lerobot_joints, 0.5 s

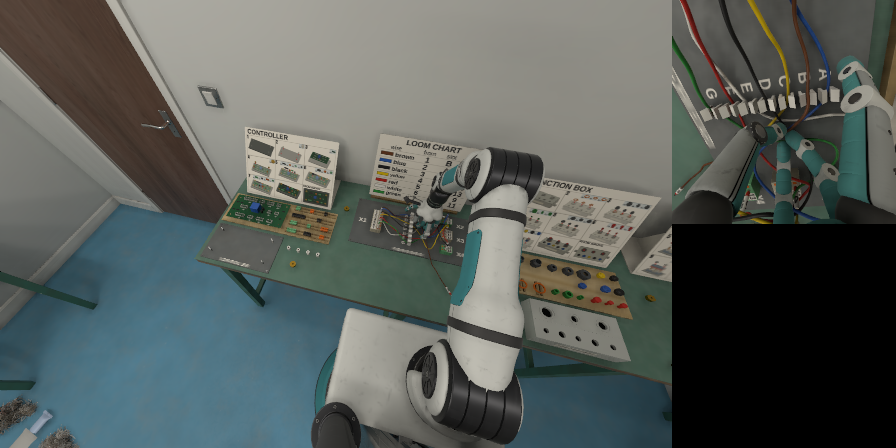R joints 1 60 83 3 39 61, 656 -5 887, -3 3 -100, 44 -90 -4, 8, tips 0 -8 147, 92 -30 144, 6 7 147, -11 15 147, -53 -17 147. Torso joints 827. Base. Camera 12 205 1760, 53 14 -83, 25 -97 0
{"j1.pos": 1.3, "j2.pos": 59.8, "j3.pos": 82.8, "j4.pos": 2.6, "j5.pos": 39.0, "j6.pos": 60.7, "grip.pos": 5, "thumb_x.pos": 0.0, "thumb_y.pos": -8.4, "thumb_z.pos": 147.0, "index_x.pos": 91.6, "index_y.pos": -29.8, "index_z.pos": 144.0, "middle_x.pos": 5.8, "middle_y.pos": 7.4, "middle_z.pos": 147.3, "ring_x.pos": -11.1, "ring_y.pos": 14.6, "ring_z.pos": 146.6, "little_x.pos": -52.7, "little_y.pos": -17.1, "little_z.pos": 146.5, "t1.pos": 826.8, "forward.pos": 0.0, "left.pos": 0.0, "turn_left.pos": 0.0}

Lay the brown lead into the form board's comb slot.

{"j1.pos": 1.3, "j2.pos": 60.8, "j3.pos": 82.6, "j4.pos": 2.6, "j5.pos": 38.2, "j6.pos": 60.6, "grip.pos": 5, "thumb_x.pos": 0.0, "thumb_y.pos": -7.9, "thumb_z.pos": 146.7, "index_x.pos": 90.7, "index_y.pos": -29.5, "index_z.pos": 144.1, "middle_x.pos": 5.2, "middle_y.pos": 6.5, "middle_z.pos": 147.0, "ring_x.pos": -11.4, "ring_y.pos": 14.9, "ring_z.pos": 146.8, "little_x.pos": -53.0, "little_y.pos": -17.1, "little_z.pos": 146.7, "t1.pos": 826.8, "forward.pos": 0.1, "left.pos": 0.1, "turn_left.pos": 0.0}
